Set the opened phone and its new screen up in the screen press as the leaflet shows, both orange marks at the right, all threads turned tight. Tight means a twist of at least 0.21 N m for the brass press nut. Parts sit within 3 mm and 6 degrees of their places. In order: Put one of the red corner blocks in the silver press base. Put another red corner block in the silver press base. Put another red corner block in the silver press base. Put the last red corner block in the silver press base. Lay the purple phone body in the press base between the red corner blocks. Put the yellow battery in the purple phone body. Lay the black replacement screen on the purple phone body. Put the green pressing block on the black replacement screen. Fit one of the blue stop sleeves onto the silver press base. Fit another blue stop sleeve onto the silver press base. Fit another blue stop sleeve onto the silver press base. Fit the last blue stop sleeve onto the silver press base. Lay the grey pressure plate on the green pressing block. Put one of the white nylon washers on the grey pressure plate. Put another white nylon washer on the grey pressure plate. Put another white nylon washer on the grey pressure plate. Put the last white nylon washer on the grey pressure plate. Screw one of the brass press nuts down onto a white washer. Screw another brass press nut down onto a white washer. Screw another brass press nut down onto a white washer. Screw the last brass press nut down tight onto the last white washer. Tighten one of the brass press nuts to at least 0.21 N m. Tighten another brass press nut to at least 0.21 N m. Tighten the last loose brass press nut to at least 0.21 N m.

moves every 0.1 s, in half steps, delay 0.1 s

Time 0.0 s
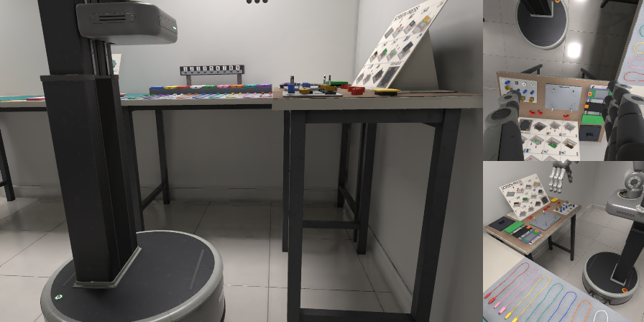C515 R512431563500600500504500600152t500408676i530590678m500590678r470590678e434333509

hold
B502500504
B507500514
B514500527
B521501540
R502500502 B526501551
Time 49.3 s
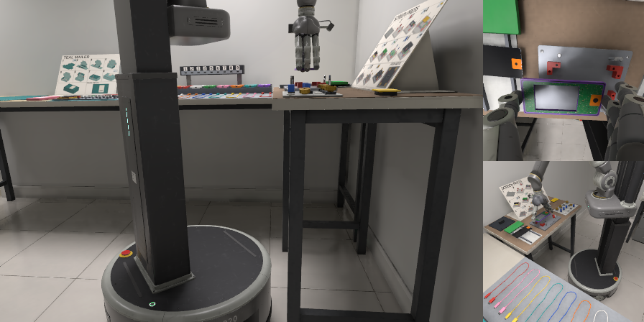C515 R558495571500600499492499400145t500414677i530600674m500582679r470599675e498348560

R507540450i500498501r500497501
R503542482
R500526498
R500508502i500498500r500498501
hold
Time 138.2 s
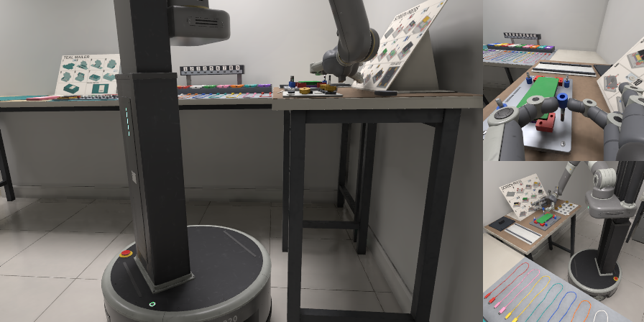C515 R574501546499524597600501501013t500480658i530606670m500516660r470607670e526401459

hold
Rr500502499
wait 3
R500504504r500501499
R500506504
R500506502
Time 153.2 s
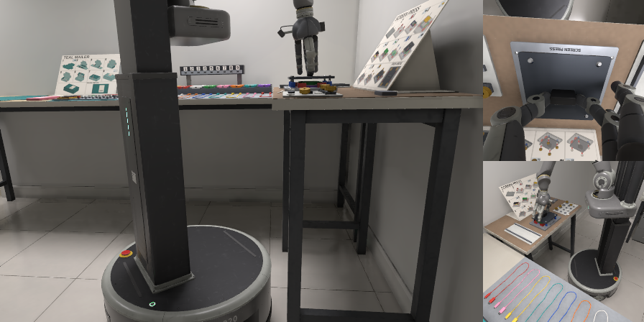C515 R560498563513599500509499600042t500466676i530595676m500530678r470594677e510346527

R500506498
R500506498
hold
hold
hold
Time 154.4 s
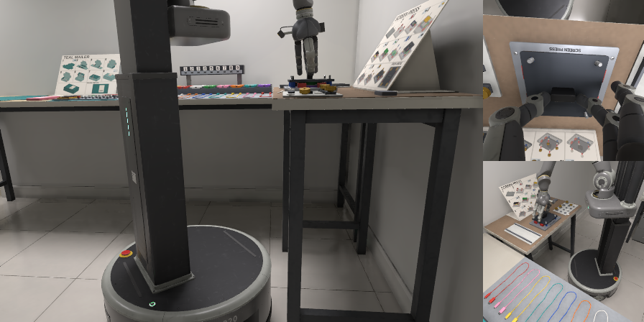C515 R560497563513599500509499600048t500463676i530595676m500534678r470594677e510346527

R500446500t500497500i500520489r500520489
R500452500i500520488r500520488
R500466500i500516489r500515489
R500482500i500510492r500511491
R500494500i500506495
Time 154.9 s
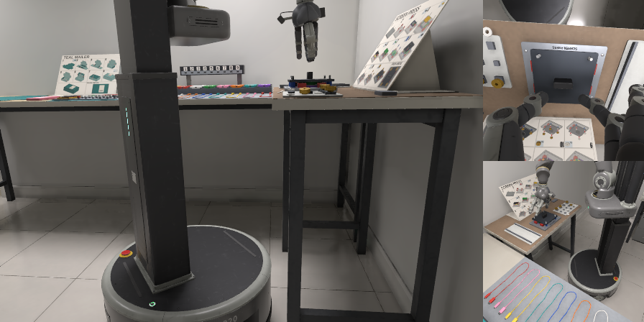C515 R560485563513599500509499600056t500459676i530620661m500538678r470619662e501341524

Ri500503497r500504496
Rr500502498
Ri500501499 B499500500
B491500500
B476500500
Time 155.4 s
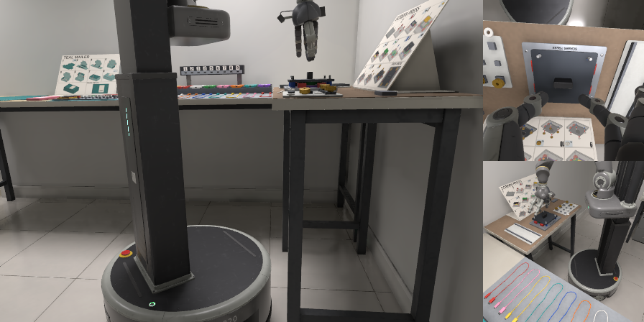C515 R559485562513599500509499600056t500459676i530624657m500538678r470624657e500341524

B461500501
B452500501
B449500501
B453500501
B462500501
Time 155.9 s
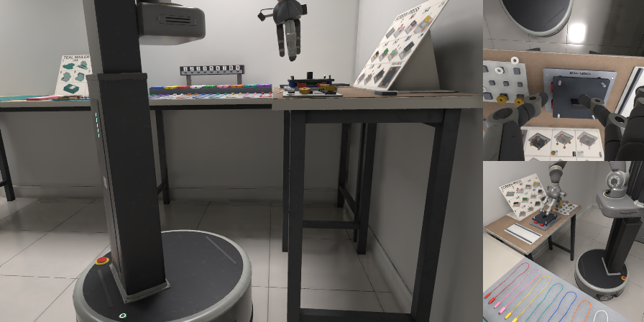C515 R539485550513599500509499600056t500459676i530625657m500538678r470624657e482341512

B476500500
hold
hold
hold
hold
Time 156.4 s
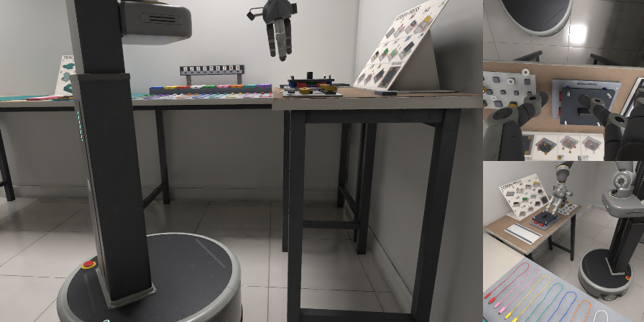C515 R532485546513599500508499600056t500459676i530625657m500538678r470624657e473341506

hold
hold
hold
Rt500496502m500504501
Rt500485505m500519504
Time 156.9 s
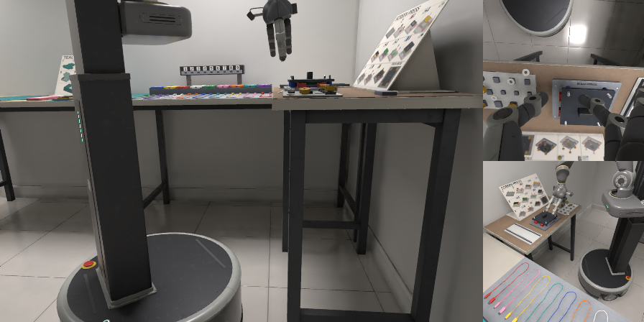C515 R532485545513599500508499600056t500459676i530625657m500539678r470624657e473341506

Rt500466504m500531503
Rt500457499m500542499
Rt500463496m500531497
Rm500521496
hold
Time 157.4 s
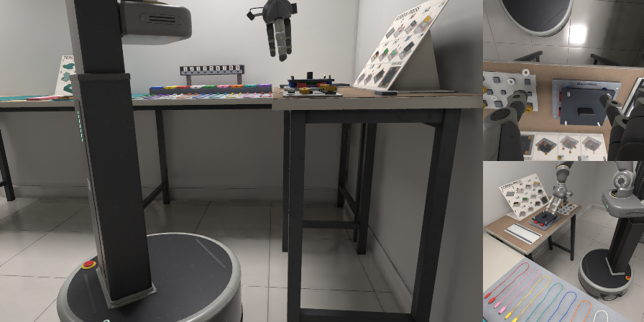C515 R532485545513599500508499600147t500414678i530625657m500584680r470624657e473341506

Rt500495498
Rt500499499m500499500
R500502494t500508499m500490500
R501504486t500511500m500488500
R501508474500500502500t500511499m500489499
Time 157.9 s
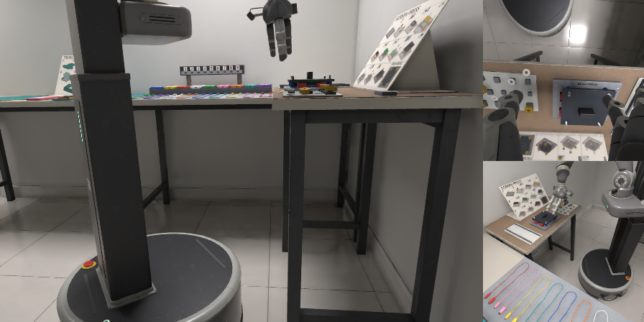C515 R532485545513599500508499600146t500414677i530625657m500583679r470624657e473341506

R502512464500500504500t500509499m500490499
R503518452500498506500t500507500m500489500
R503522440500498506500t500506500m500488500
R504524434500500506500t500507500m500488500
R504524432500500506500t500507500m500488500
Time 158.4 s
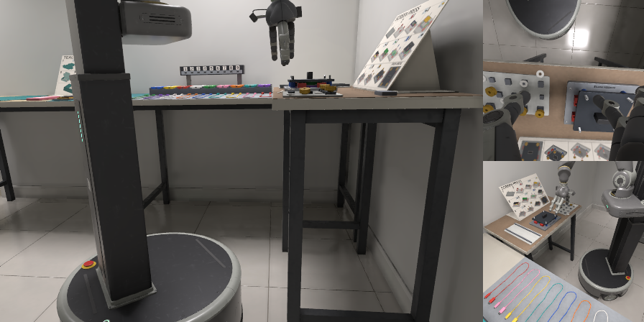C515 R533490532508600500507500600116t500426676i530625657m500565678r470624657e475342501

R506524432500498506500t500508499m500488500
R506524432500498506500t500508499m500488500
R504524436500500506500t500509500m500488496
R503524440500500504500t500509500m500488491
R503524448500498504500t500510500m500487483
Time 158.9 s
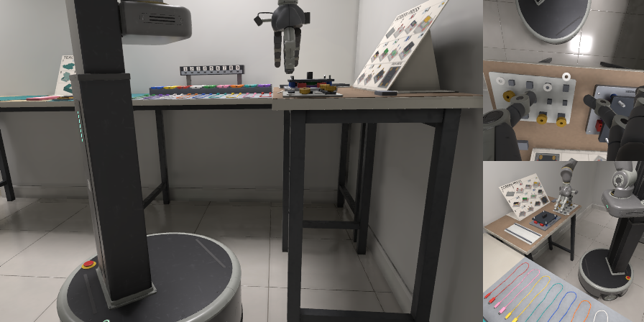C515 R534497513502600500506500600085t500437676i530625657m500546676r470624657e480346491

R503524456500498504500t500510500m500488486
R502522472t500510500m500489492
R501520490t500511494m500497498
R500512500t500512489m500495500
R500504500t500512485
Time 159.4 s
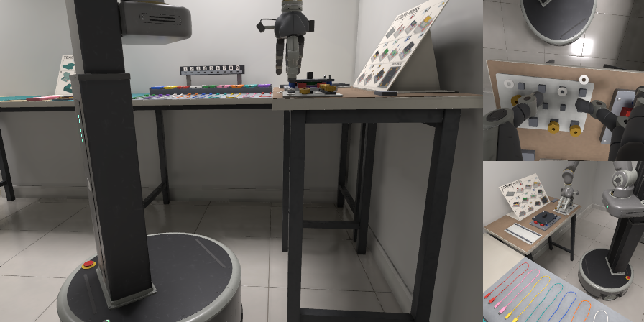C515 R534503505500600501505499600054t500453673i530625657m500530660r470624657e485350486

R500500500t500513487
Rt500510492
Rt500507496
Rt500499502m500498499
Rt500497504i500496503m500492497r500498502
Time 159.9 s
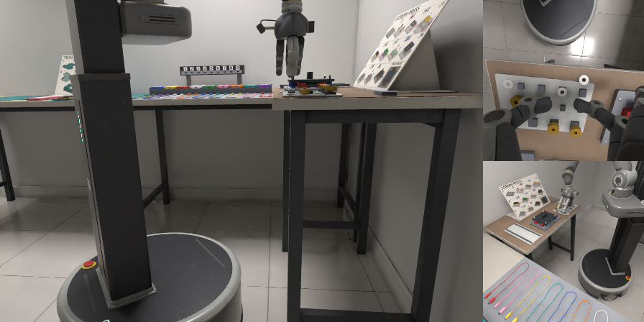C515 R535503505500600500505500600035t500469657i530625657m500527661r470624657e485350486

Rt500502500i500500499m500500499r500501500
Ri500501499
Rt500504498m500504501
Rm500502501
hold
hold
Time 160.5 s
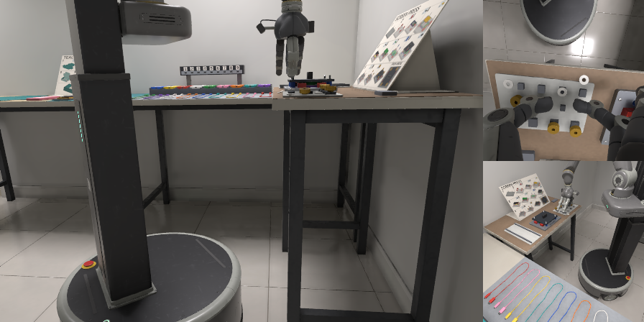C515 R535503505500600500505500600033t500471658i530625657m500527660r470625657e485350486

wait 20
R500508500500500508500
R502518500499500514500
R504528500501502516500
R502532500501502516500
R500532498
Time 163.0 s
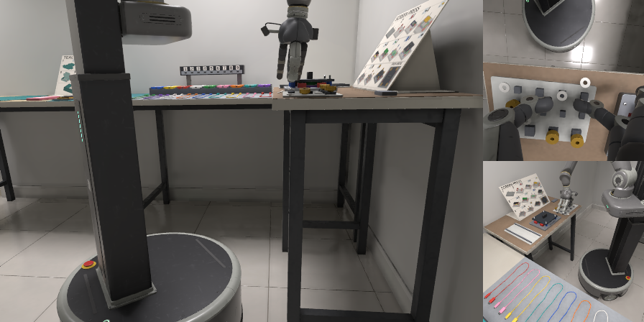C515 R535508505490600501506500600033t500471658i530625657m500527660r470625657e491355484

R500532500
R498518500
R498506500
Rr500501499
R500500500
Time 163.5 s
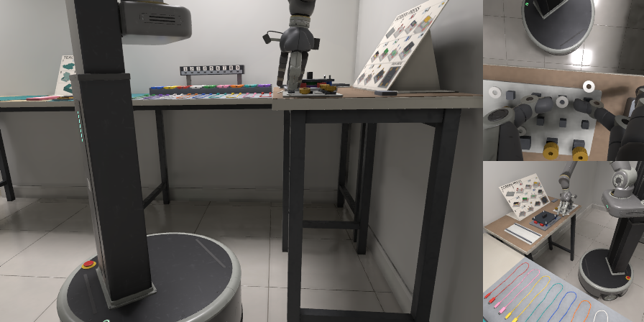C515 R535513505488599501506500600033t500471658i530625657m500527660r470625656e496360483

Rt500504500m500496500r500499501
Rt500505500m500495500
Rt500505500m500495500
Rt500504500m500495500
Rt500503500m500495500
Rt500503500m500495500
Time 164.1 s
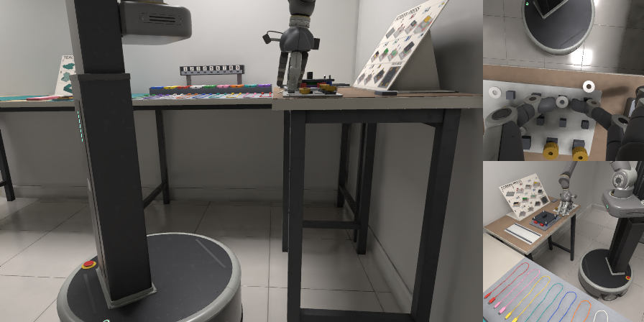C515 R535513505488599501506500600022t500476658i530625657m500521660r470626656e496360483

Rt500503499m500495500
Rt500504499m500495500
Rt500504500m500495500
Rt500500499i500499501m500498499
Rt500502498i500494505m500496497r500495504
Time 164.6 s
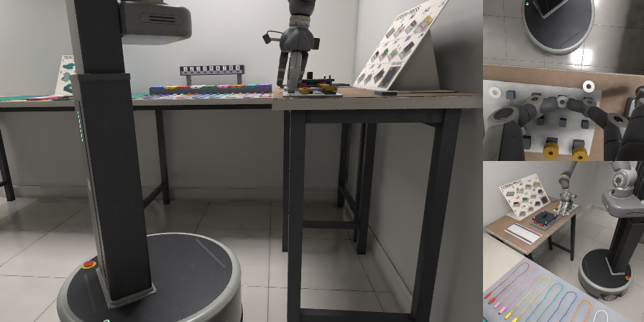C515 R535513505488599501506500600014t500479659i530625657m500515661r470625656e496360483

Ri500493506r500492507
R500498500t500504498i500492506m500495498r500492507
R500482498i500492506
R502464502498498502500i500492506r500491507
R515448525498490502500t500503499i500492505r500493505
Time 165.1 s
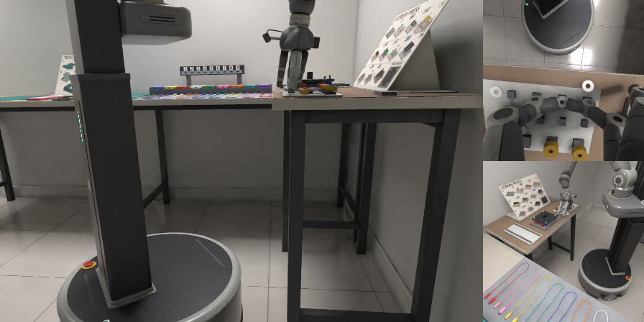C515 R535511505488599501506500600013t500479658i530616664m500515660r470619662e495359483

R531442552500482500500t500502499i500492505m500497498r500497502
R546458577500474500500i500496503m500496498r500498502e511502525
R549476595500468500500i500499501r500497502
R534486608500466502500i500499501m500495498r500498501
R509486615500464500500i500498501m500496498
